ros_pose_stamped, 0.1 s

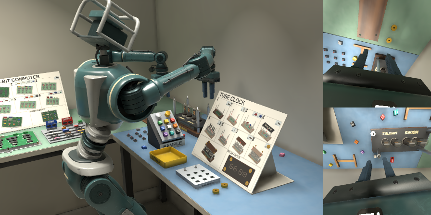R 547 25 990, 0 0 -100, -19 98 0, 32. L 452 317 945, 0 1 -100, 100 0 0, 51. Base. Camera -531 -1579 1512, 44 85 -28, 88 -47 -5
right_pose: {position: {x: 0.5465, y: 0.0248, z: 0.9903}, orientation: {x: 0.097, y: -0.995, z: 0.001, w: 0.002}}
right_gripper: {position: 0.0322}
left_pose: {position: {x: 0.4519, y: 0.3172, z: 0.9451}, orientation: {x: -0.708, y: -0.706, z: -0.003, w: 0.006}}
left_gripper: {position: 0.0510}
base: {forward: 0.0000, left: 0.0000, turn_left: 0.000}

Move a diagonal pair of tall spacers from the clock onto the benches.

right_pose: {position: {x: 0.5470, y: 0.0301, z: 0.9783}, orientation: {x: 0.097, y: -0.995, z: 0.000, w: 0.001}}
left_pose: {position: {x: 0.4656, y: 0.2755, z: 0.9751}, orientation: {x: -0.705, y: -0.709, z: -0.001, w: 0.002}}
left_gripper: {position: 0.0350}
base: {forward: 0.0001, left: 0.0001, turn_left: 0.000}
